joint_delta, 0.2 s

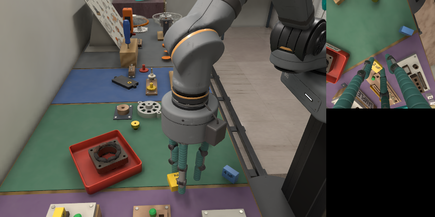R joints -21 -18 35 100 -14 52 -77, 508 293 56, 0 0 -100, -98 -20 0, 42. Torso joints 702. Base. Camera 569 663 489, -3 -83 -56, -100 4 -1

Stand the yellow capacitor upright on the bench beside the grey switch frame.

R532456505490499506241496
